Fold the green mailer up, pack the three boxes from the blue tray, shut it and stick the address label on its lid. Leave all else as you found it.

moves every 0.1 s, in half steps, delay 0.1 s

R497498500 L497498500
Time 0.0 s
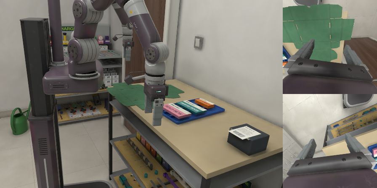C520 R517592437499600501475499597094e480481463 L480582648500600500474500597094e448475612

B499504503
B498514509
B495528518
B493541527
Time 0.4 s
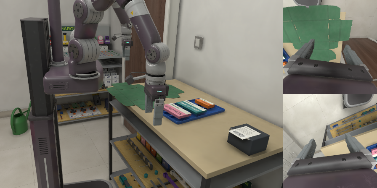C520 R517592443499600501473499596094e479481471 L475581654499600501472499596094e443475618

B491550534
B489557538
B489559540
B489558539
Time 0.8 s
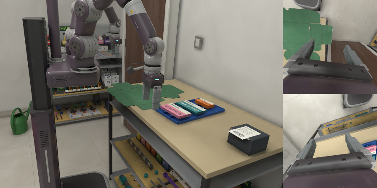C520 R515591479499600500462500592094e475481500 L449582683500600500461500592094e423475642

B490553536
L501498496 B491546531
R501500496 B494535524
B496522515
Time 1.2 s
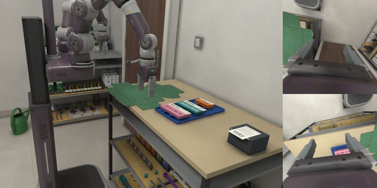C520 R510591507499600500453500588094e469481523 L426582704500600499453501588094e403475660

hold
hold
hold
hold
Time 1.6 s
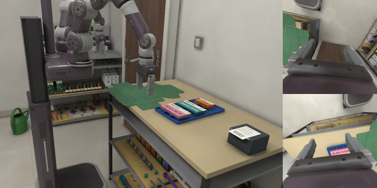C520 R511592508499600501453499588094e468482525 L424582704500600500452500588094e401475662

hold
hold
hold
hold
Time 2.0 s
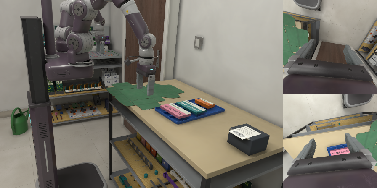C520 R510591509499600500453500588094e468481526 L423582706500600500452500588094e401475662

hold
hold
R486504544 L517510465
R474508589502500501500 L535520428498500499500
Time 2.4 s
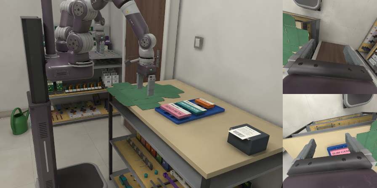C520 R509592512499600500453499588094e468481527 L425583702500600500452500588094e402475661

R469510605 L543524416
R469510605504500501500 L544524414497502497500
R469512605 L544522411
R469512605 L544522411497500497500
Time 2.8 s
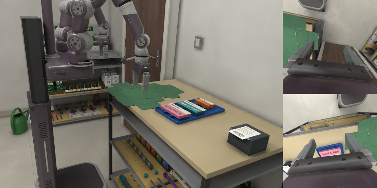C520 R503594534499600501453499588094e465479538 L435588684500600499452501588094e408474654

R469512605504502501500 L544522414495500496500
R467510606 L544522414
R469510605507500501500 L543524413
R469510605507500501497 L544524411497502497497
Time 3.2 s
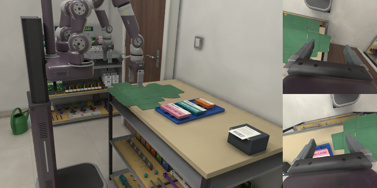C520 R496597557498600502453497588094e463479549 L445594666501600498452502588094e415476648

R467510603 L546522413495502496500
R467510606504500501497 L546522413
R467510606506500502500 L543522413495500496500
R469510597 L540520419
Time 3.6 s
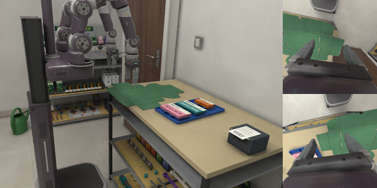C520 R489600579498600504454496588090e462480561 L455599647502600496453504588091e424479640

R479506561 L526512448
L510502479
hold
R497498500
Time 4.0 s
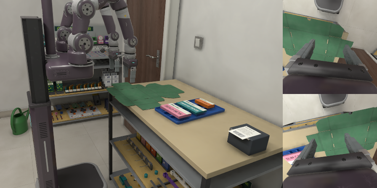C520 R487601587497600505454494588090e461481565 L459601641503600495453505588091e427480636

hold
hold
R498502499 L498504499
R498512499e498514499 L498512499e503514503
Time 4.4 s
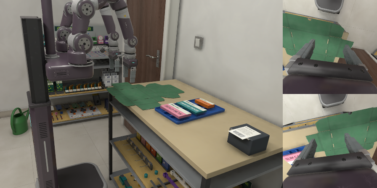C520 R487601587497600505454494588090e461482565 L459601641503600495453506588091e427481637

R498526499e498528499 L497526500e500528503
R498538499e502540501 L497538500e502540501
R497548500e507546504 L498548499e507546504
R497546500e505544504 L498546499e506546502
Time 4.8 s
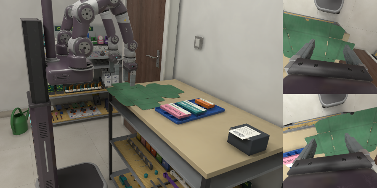C520 R487609587497600505454494588090e462490566 L459609641503600495453506588091e428488637

R498540499e500540500 L498540499e502542501
R498536499e498538499 L498536499e499540502
R498536499e498538499 L498536499e499540502
R497540500e500542500 L497538500e500542503
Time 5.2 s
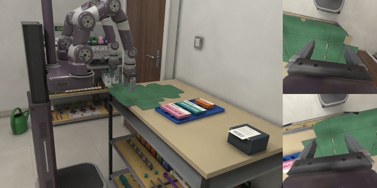C520 R487618587497600505454494588090e462498566 L459618641503600495453506588091e429497637

R497538500e500540500 L497538500e499540502
R498536499e500538500 L498538499e499540502
R498538499e500540500 L498538499e500540500
R498538499e498540499 L498536499e499540502
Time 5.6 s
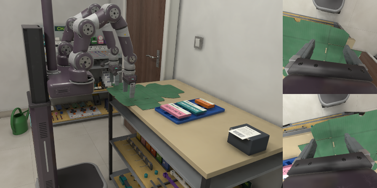C520 R487627587497600505454494588090e462507566 L459627641503600495453506588091e428506637

R498530499e495534496 L498530499e494536500
R498516499e494522495 L498518499e493524499
hold
L497498500
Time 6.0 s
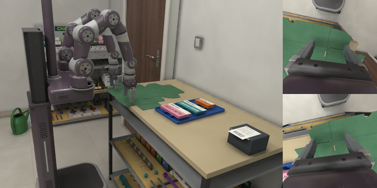C520 R487631587497600505454494588090e461512565 L459631640503600495453506588091e427511636

hold
hold
hold
R497520500 L498518499497502500500
